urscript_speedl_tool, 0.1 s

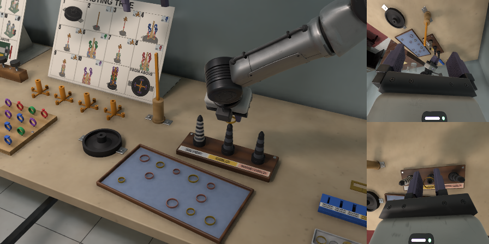R 120 534 808, 22 81 55, 93 0 -36, 27. L -98 350 1042, 10 96 -25, 92 0 38, 94. Base. Camera 670, 0 57 82, 100 0 0

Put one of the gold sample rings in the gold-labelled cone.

speedl(in_tool([-0.056, 0.000, 0.081, -0.02, -0.18, -0.01]), a=5) # right
rq_move(189) # right
speedl(in_tool([0.000, 0.000, 0.000, 0.00, 0.00, 0.00]), a=5) # left
rq_move(0) # left
set_base([0.000, 0.000, 0.00])
